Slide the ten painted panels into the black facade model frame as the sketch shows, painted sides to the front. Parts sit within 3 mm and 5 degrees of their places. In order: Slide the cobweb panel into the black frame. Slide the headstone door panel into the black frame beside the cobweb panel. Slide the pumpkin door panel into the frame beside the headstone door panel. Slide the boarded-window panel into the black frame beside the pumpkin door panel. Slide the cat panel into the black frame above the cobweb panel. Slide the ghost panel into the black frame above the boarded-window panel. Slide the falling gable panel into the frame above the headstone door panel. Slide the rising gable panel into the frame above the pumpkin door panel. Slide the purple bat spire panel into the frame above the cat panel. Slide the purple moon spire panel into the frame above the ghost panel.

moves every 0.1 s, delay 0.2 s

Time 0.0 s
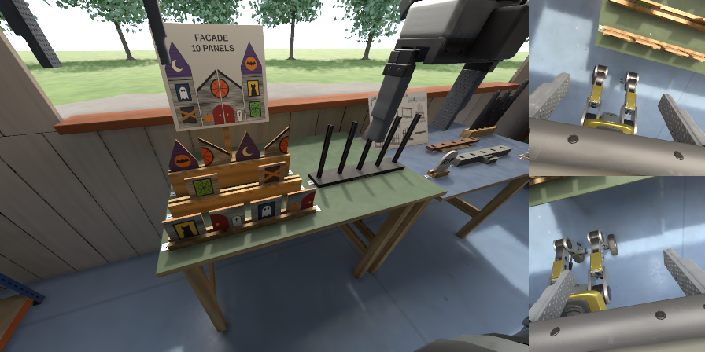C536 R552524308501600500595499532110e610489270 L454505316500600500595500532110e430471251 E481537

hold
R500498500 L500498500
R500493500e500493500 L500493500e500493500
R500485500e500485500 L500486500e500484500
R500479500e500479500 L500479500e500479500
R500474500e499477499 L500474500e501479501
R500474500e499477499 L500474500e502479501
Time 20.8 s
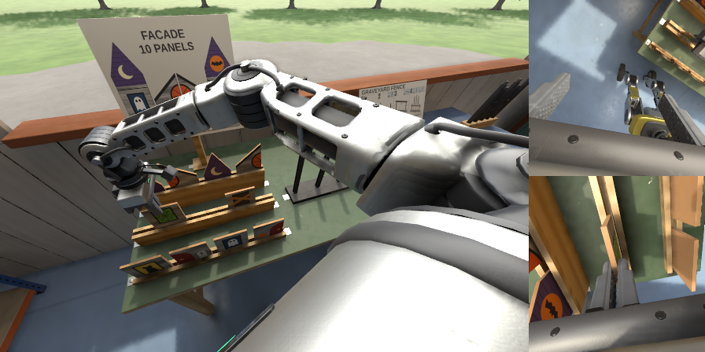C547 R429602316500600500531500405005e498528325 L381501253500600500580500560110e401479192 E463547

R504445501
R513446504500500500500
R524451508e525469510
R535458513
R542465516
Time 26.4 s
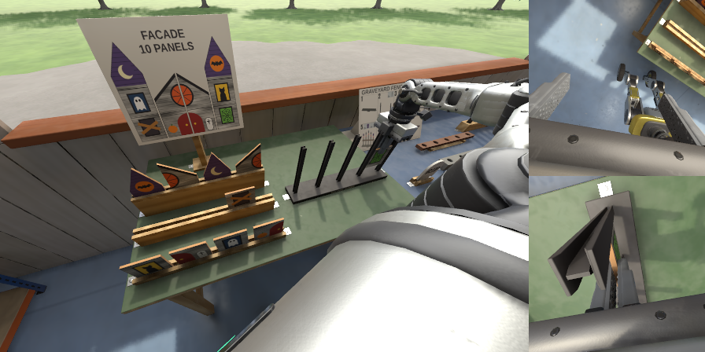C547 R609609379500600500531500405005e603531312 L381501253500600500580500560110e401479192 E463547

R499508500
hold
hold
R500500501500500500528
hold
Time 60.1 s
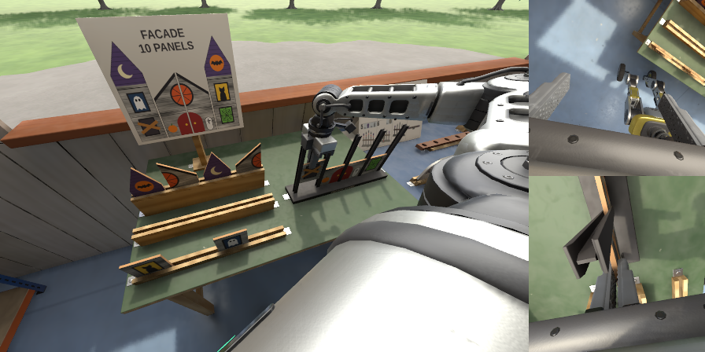C547 R541606357500600500531499405005e597532318 L381500253500600500580500560110e401479192 E463547

R500516500
R500507500
R500502500
hold
hold
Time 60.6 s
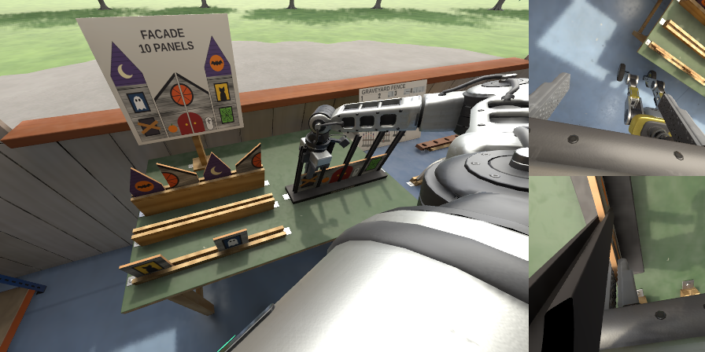C546 R541614357500600500531500405005e596534320 L381500253500600500580500560110e401479192 E463547

R500501500500500500528
hold
hold
hold
R500494500
R500486500
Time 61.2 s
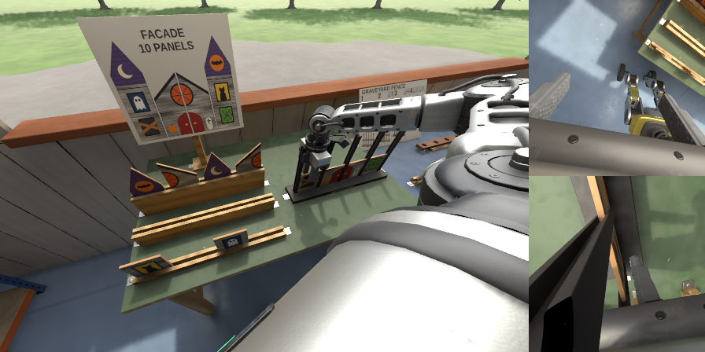C547 R541615357500600500531500405033e596534320 L381500253500600500580500560110e401479192 E463547

R500473500
R500460500
R500451500
R500446500
R499445500
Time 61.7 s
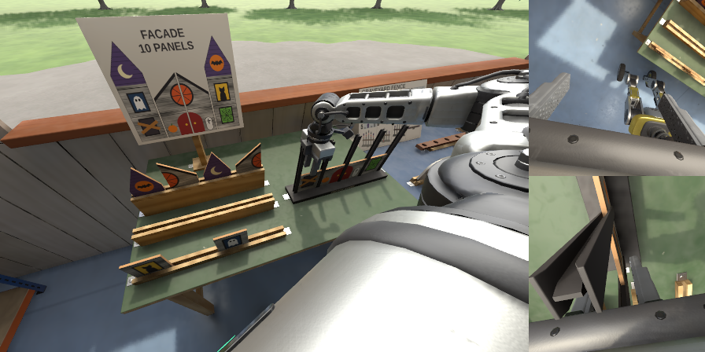C547 R541601357500600500531500405033e599531317 L381500253500600500580500560110e401479192 E463547

R497445499
R487453492
R471468482
R458483475
R453493472
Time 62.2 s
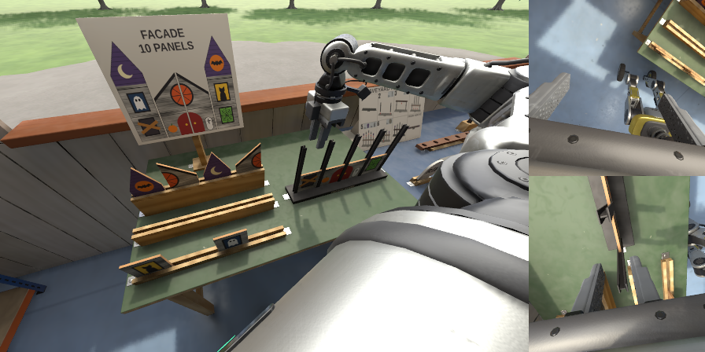C546 R537574355500600500531500405033e597529319 L381500253500600500580500560110e401479192 E463547

R452498470e470501524
R452500470e466500524
R452501470e461500524
R452501470
R452500470
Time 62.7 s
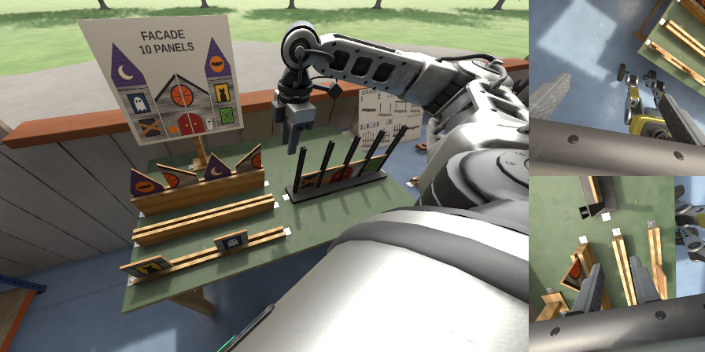C546 R512572340500600500531500405033e579531332 L381501253500600500580500560110e401479192 E463547

R452500470
R452500470
R452500471
R453500471
R453501470
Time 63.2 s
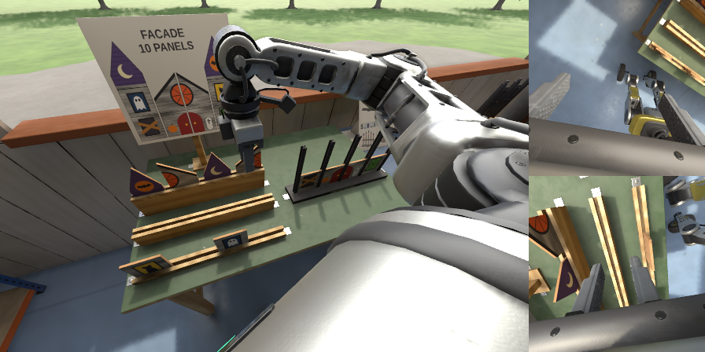C546 R487571324501600500531500405033e552531340 L381500253500600500580500560110e401479192 E463547

R452502470
R452503470
R453505470
R453507470
R453510471
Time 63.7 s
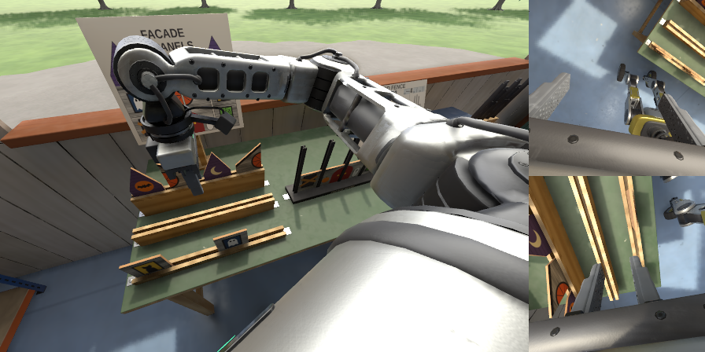C547 R461572308501600500531500405033e522531337 L381500253500600500580500560110e401479192 E463547

R454514472
R456519473
R458525474
R463533477
R470541481
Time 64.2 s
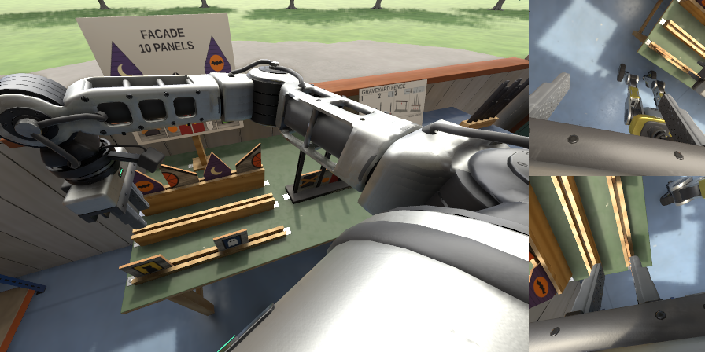C546 R437580293501600500531500405033e498534324 L381500253500600500580500560110e401479192 E463547

R479544487
R488543494
R495535498
R499524500
R500514500
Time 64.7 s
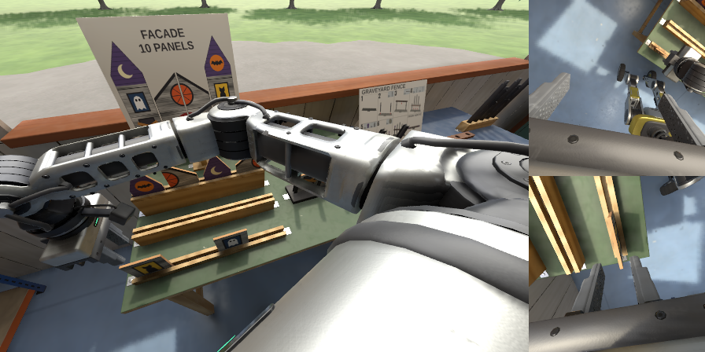C546 R425601286501600500531500405033e490543315 L381500253500600500580500560110e401479192 E463547

R500507501
R500503501
R500501500
hold
R500500500
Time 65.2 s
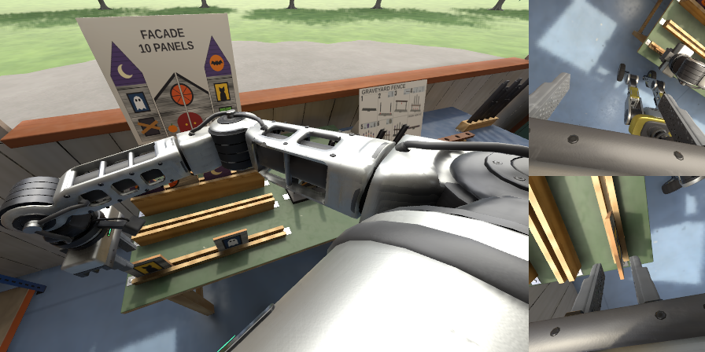C547 R425606286500600500531500405033e490545314 L381500253500600500580500560110e401479192 E463547

hold
R500505500
R500514500
R500523500
R500528500
R500526500
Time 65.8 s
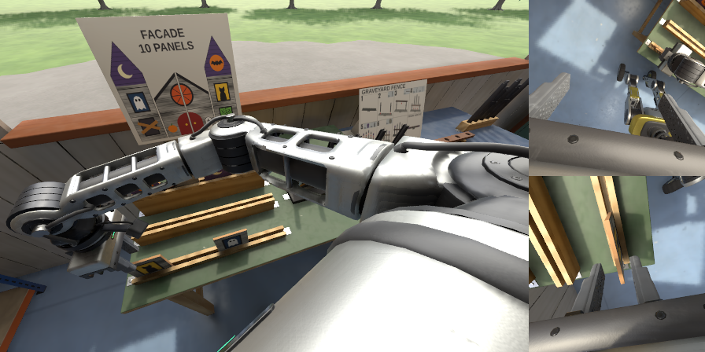C546 R425612286500600500531500405033e490548314 L381500253500600500580500560110e401479192 E463547

R500518500
R500510500
hold
hold
R500500500500500500467
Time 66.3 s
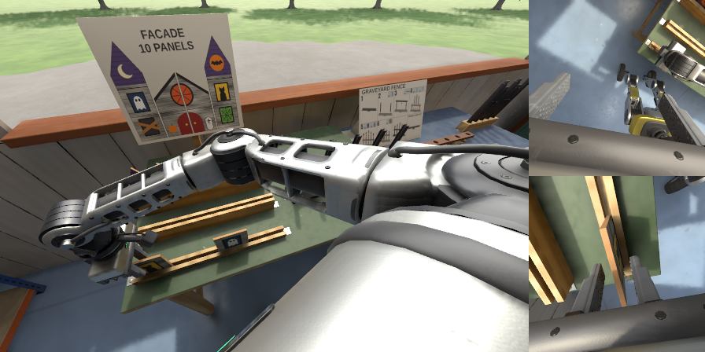C546 R425620285500600500531500405033e490552312 L381500253500600500580500560110e401479192 E463547

hold
hold
hold
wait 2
R500492500
R500483500
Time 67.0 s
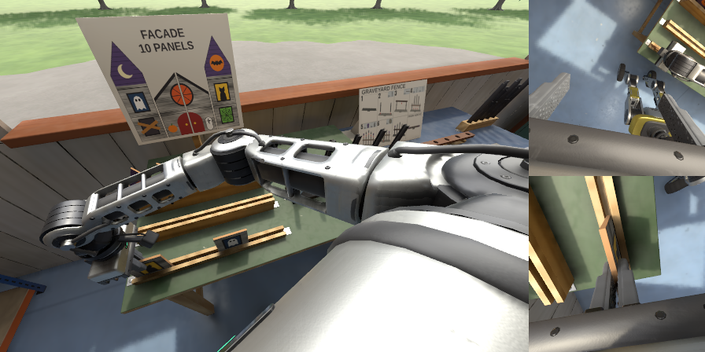C546 R425620285500600500531500405005e490552312 L381500253500600500580500560110e401479192 E463547

R500470501
R501459501
R501450500
R503445500
R508444504
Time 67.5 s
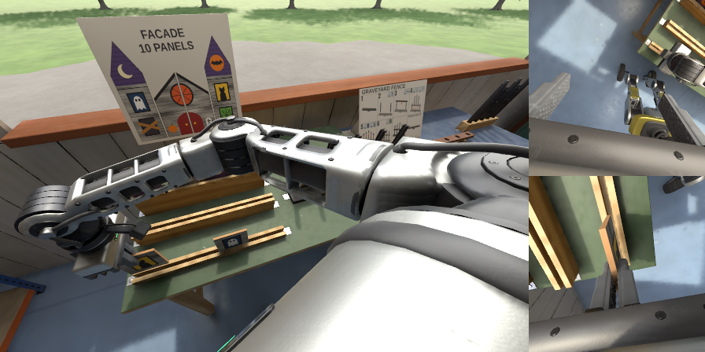C547 R425606286500600500531500405005e490544315 L381500253500600500580500560110e401479192 E463547

R514446508
R522451512
R530456515
R537462519
R542468521e535476524
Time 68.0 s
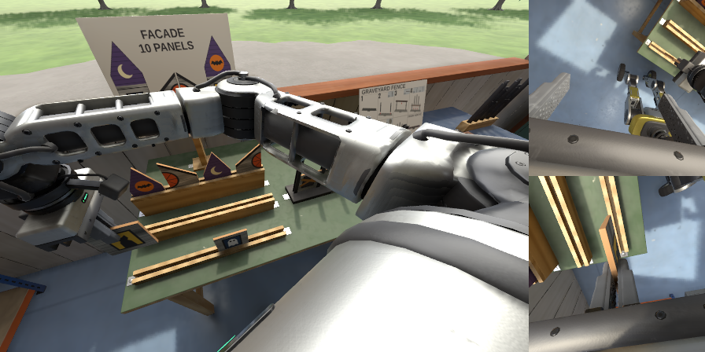C546 R432578289500600500531500405005e497530324 L381500253500600500580500560110e401479192 E463547

R545475523e542476524
R547480525500500499500e547478522
R549485526e550484519
R550488526e553489516
R551492526
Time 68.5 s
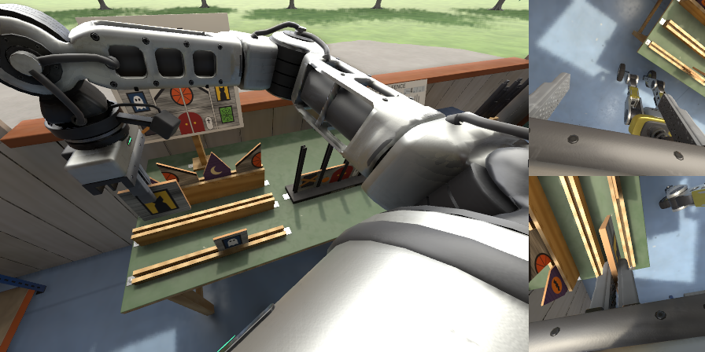C547 R455563301500600500531500405005e520519336 L381500253500600500580500560110e401479192 E463547

R552493526
R552496527
R551498527
R551499527
R552499526
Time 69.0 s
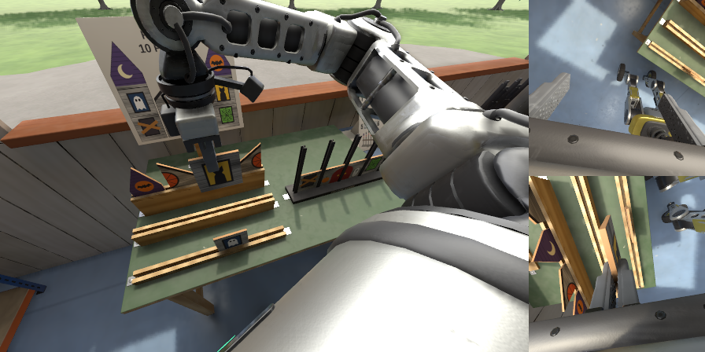C547 R482559315500600500531500405005e551520340 L381500253500600500580500560110e401479192 E463547

R551500526
R551501526
R551500527
R551500527
R551500526
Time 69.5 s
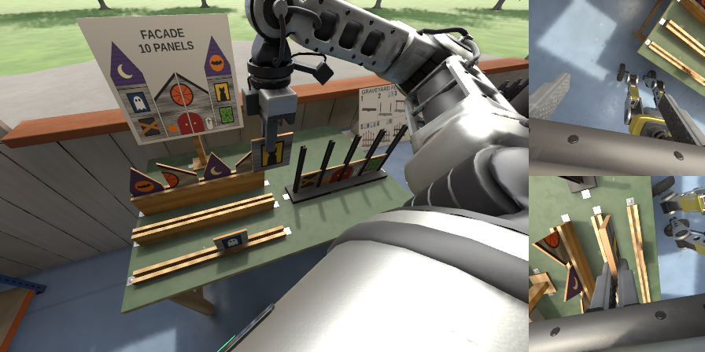C547 R510559329500600500531500405005e581525331 L381500253500600500580500560110e401479192 E463547

R551500526
R551500526
R551500526
R551500527
R551500527
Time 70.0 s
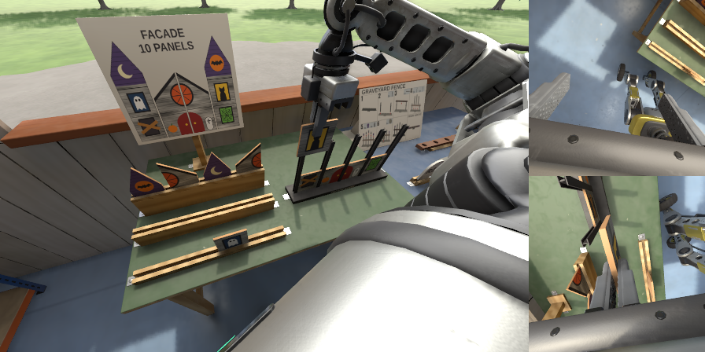C546 R537559342500600500531500405005e601527315 L381500253500600500580500560110e401479192 E463547

R551500526
R551499526
R551500526e509502488
R551500526e505503492
R550500526e502502497
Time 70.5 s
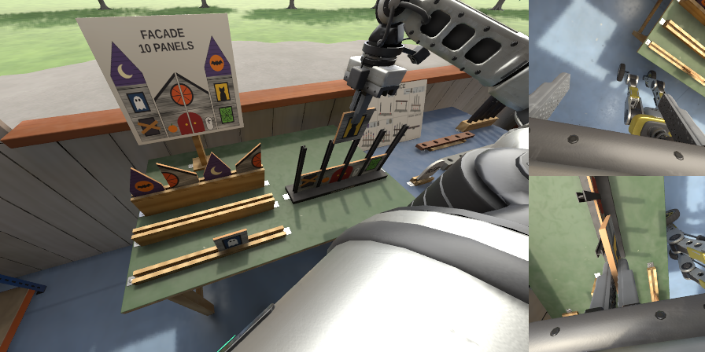C546 R564558356500600500531500405005e608528305 L381500253500600500580500560110e401479192 E463547

R550500527
R550500527
R550500527
R546501525
R540502522
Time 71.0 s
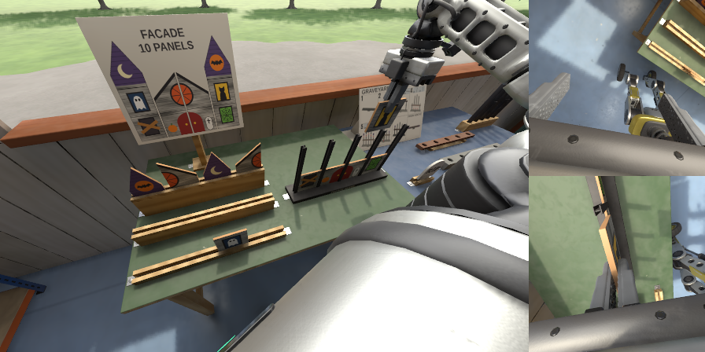C547 R592558370500600499531499405005e608528305 L381500253500600500580500560110e401479192 E463547

R530503518
R520505513
R509506507
R503505503
R500503501
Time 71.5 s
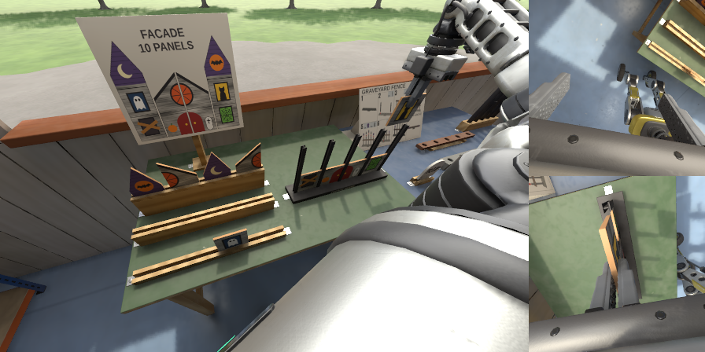C547 R609560379500600500531500405005e604527311 L381500253500600500580500560110e401479192 E463547

hold
hold
hold
R499502500
R498505499
R499508499
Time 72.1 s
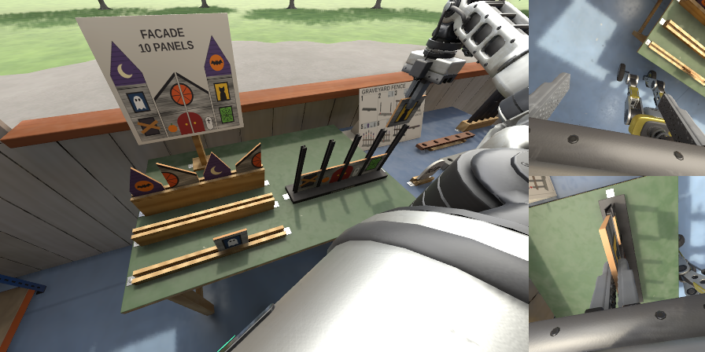C547 R609561379501600500531500405005e604527311 L381500253500600500580500560110e401479192 E463547

R500510500
R500515500
R500522500
R500532500
R500539500
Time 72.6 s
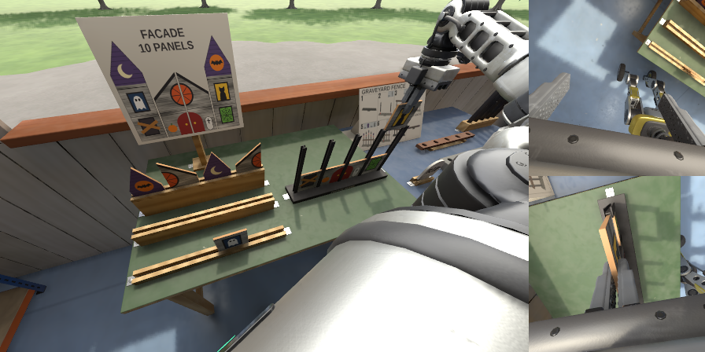C546 R609567379501600500531500405005e606527309 L381500253500600500580500560110e401479192 E463547

R500541500
R500539500
R500533500
R500527500
R500519500
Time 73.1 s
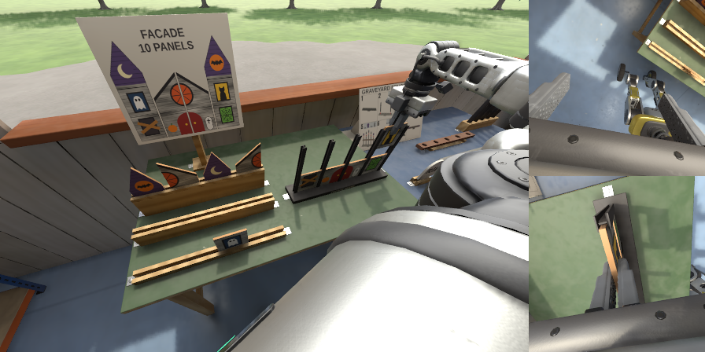C547 R609588379501600500531500405005e606528308 L381500253500600500580500560110e401479192 E463547

R500512500
R500505500
hold
hold
R500501500500500500528
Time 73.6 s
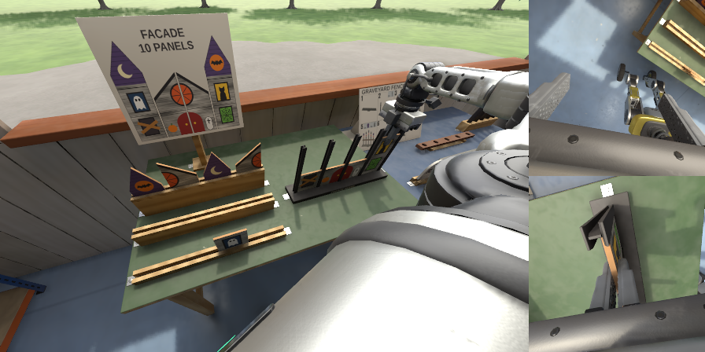C546 R609595379500600500531500405005e606528308 L381500253500600500580500560110e401479193 E463547

hold
R500501500
hold
R500498500
R500491500
R500481500
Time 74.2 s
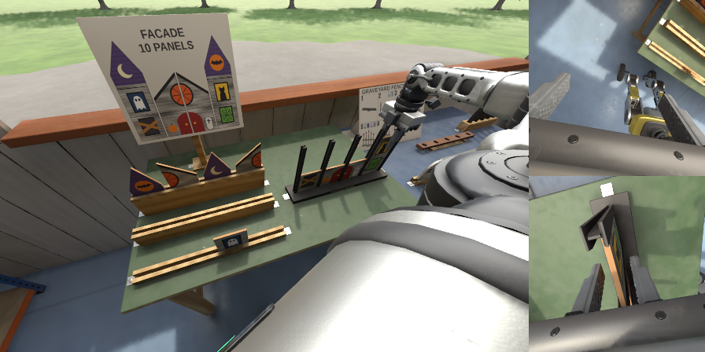C546 R609595379500600500531500405033e606528308 L381500253500600500580500560110e401479192 E463547

R500467500
R498457499
R488456493
R477462486
R465476479
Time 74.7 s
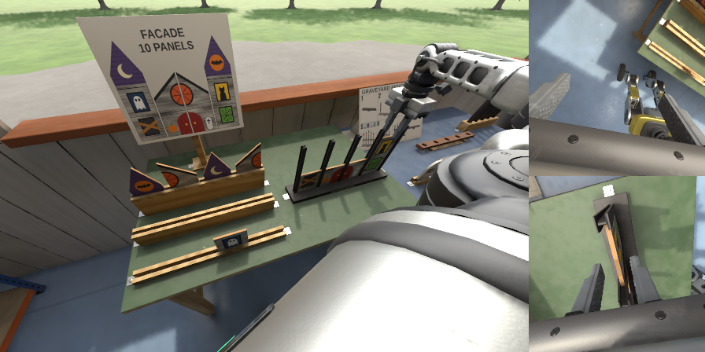C547 R608580379500600501531500405033e607527306 L381500253500600500580500560110e401479192 E463547

R456489475
R452497472e507500488
R452500472e505503491
R452501472
R451501472
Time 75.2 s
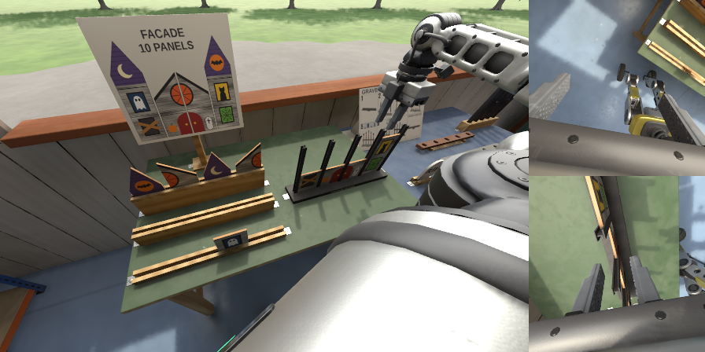C546 R587571367501600501531500405033e611526299 L381500253500600500580500560110e401479192 E463547

R451501471
R451501471
R451501472
R451501472
R451501472
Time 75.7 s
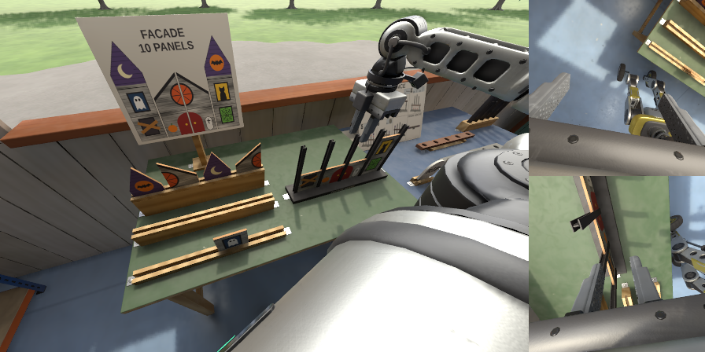C546 R562571352501600501531500405033e610526301 L381500253500600500580500560110e401479192 E463547

R452500472
R452500472
R452500472
R452501472
R452501472
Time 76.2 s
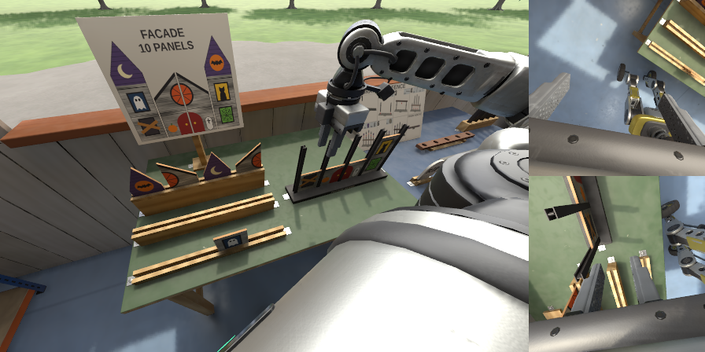C546 R536571337501600501531500405033e601528315 L381500253500600500580500560110e401479192 E463547

R452503472e459505536
R452504472e453502534
R452506473
R453509473
R454513473
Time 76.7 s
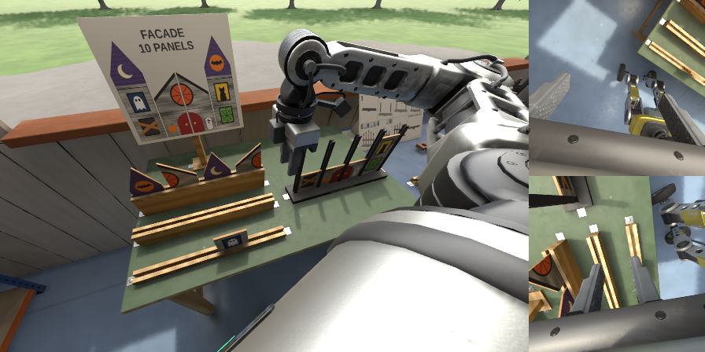C546 R511572322501600500531500405033e577531333 L381500253500600500580500560110e401479193 E463547

R455517473
R457523474
R460529476
R466536481
R474542485
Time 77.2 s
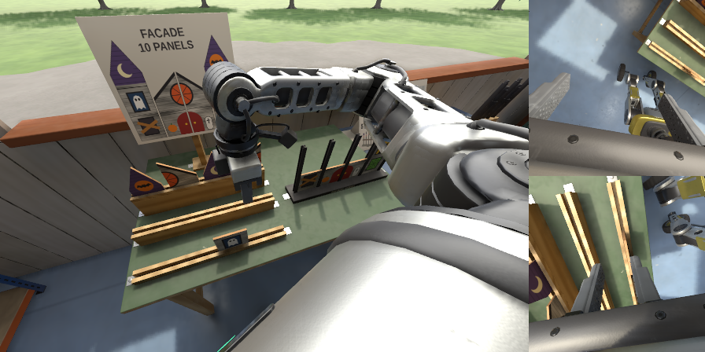C546 R487581308501600500531500405033e547537340 L381500253500600500580500560110e401479193 E463547

R484543491
R492539496
R498528499
R500517500500500501500
R500509500
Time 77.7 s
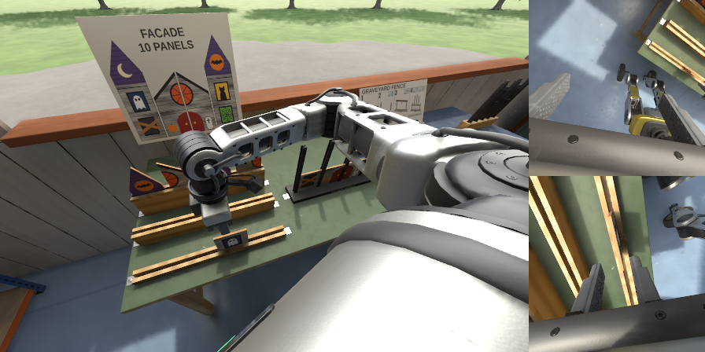C547 R477602302501600500531500405033e539548338 L381500253500600500580500560110e401479193 E463547

R500505500
hold
hold
hold
R501509500
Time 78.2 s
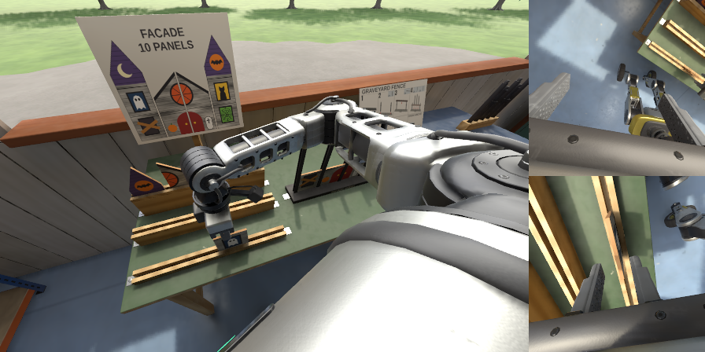C547 R477606302500600500531500405033e539550338 L381500253500600500580500560110e401479193 E463547

R501520501
R501527501
R500527500
R500522499
R499515500
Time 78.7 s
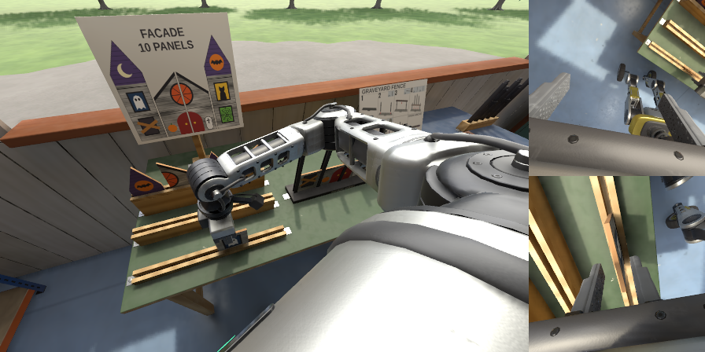C547 R477616303500600500531500405033e540554336 L381500253500600500580500560110e401479193 E463547

R500507500
R500502500
hold
R500500500500500500467
hold
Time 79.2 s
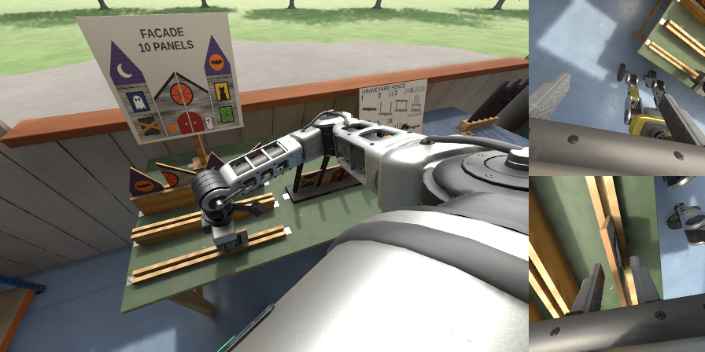C546 R477620303500600500531500405033e540556336 L381500253500600500580500560110e401479193 E463547

hold
hold
hold
hold
R500492500
R500482500
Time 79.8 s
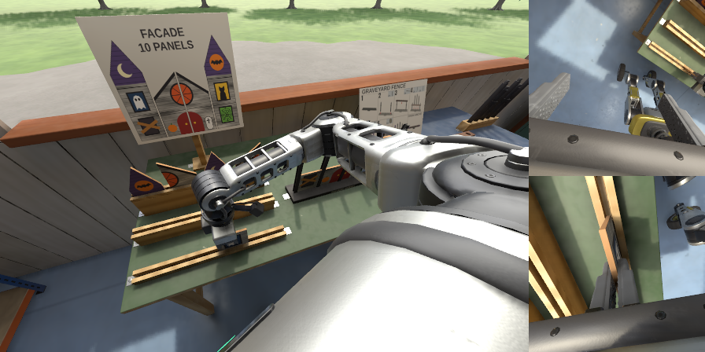C547 R477620302500600500531500405005e540556336 L381500253500600500580500560110e401479193 E463547

R500469500e500483506
R500458500e498478507
R500449501e498475507
R502445501e499473507
R505443504
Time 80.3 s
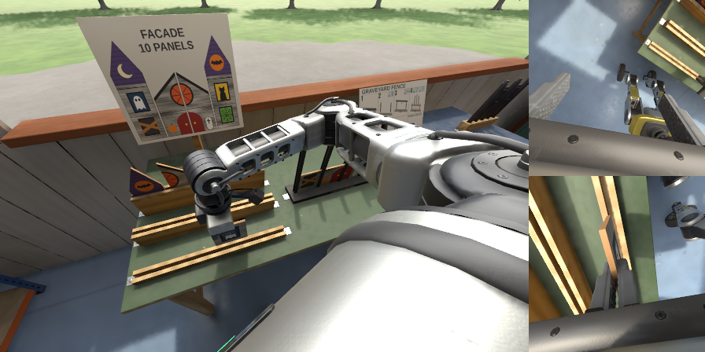C547 R477602303500600500531500405005e540547338 L381500253500600500580500560110e401479192 E463547

R509444508
R516447514
R523451520
R529458525e539470499 Le500500499
R534465529e545473495
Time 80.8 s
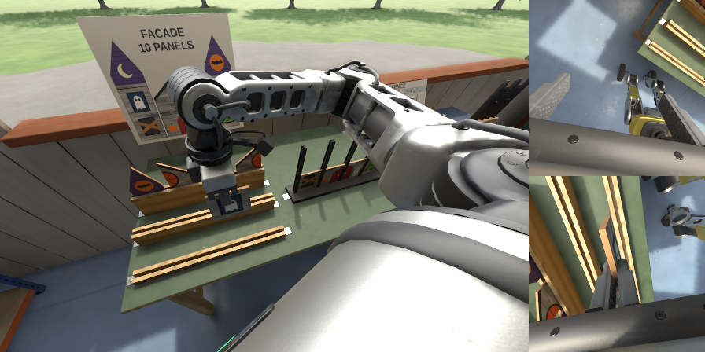C546 R484573308500600500531500405005e547533341 L381500253500600500580500560110e401479193 E463547

R538473533e550485491
R540480536
R542486538
R543491538
R544495538
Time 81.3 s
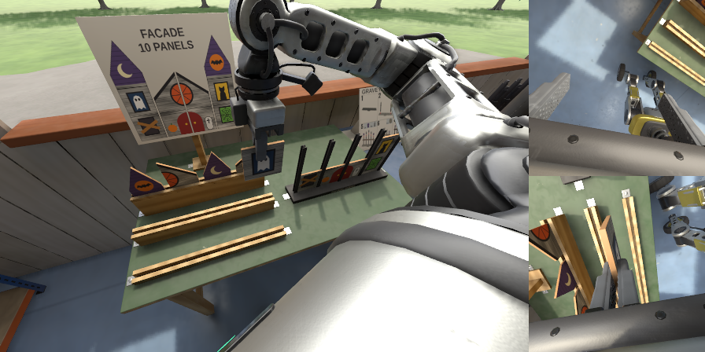C547 R504559326499600500531500405005e572526335 L381500253500600500580500560110e401479193 E463547

R544498538
R544500539
R543500538
R541501535
R537502531
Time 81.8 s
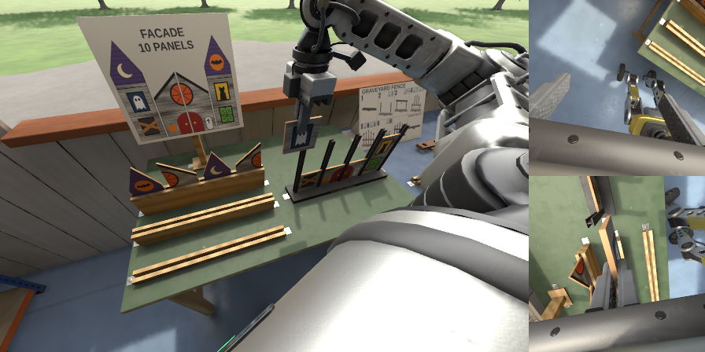C547 R527558346500600500531500405005e591527324 L381500253500600500580500560110e401479193 E463547

R527504524
R518505517
R509506508
R503505503
R500503500
